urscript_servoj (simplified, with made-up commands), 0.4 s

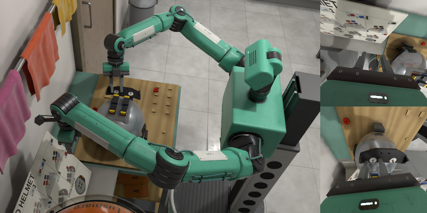R joints 108 26 -96 82 -57 80 -53, 629 -43 250, -12 36 -93, -95 -30 0, 30. L joints 126 33 -124 65 -58 92 26, 705 317 312, 0 0 -100, 4 -100 0, 45. Torso joints 505. Base. Camera 388 966 1350, 3 -66 -75, -98 -15 10
right: servoj([1.8835, 0.4597, -1.6829, 1.4269, -0.9917, 1.4039, -0.9325])
right: rq_move(187)
left: servoj([2.2056, 0.5686, -2.1725, 1.1406, -1.0048, 1.6033, 0.4605])
left: rq_move(150)
set_torso([0.505])
set_base([0.000, 0.000, 0.0000])

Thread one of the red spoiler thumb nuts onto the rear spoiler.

right: servoj([1.9397, 0.5055, -1.6833, 1.4845, -1.0041, 1.4649, -0.9037])
right: rq_move(161)
left: servoj([2.2063, 0.5680, -2.1723, 1.1412, -1.0047, 1.6036, 0.4614])
set_base([0.000, 0.000, -0.0002])
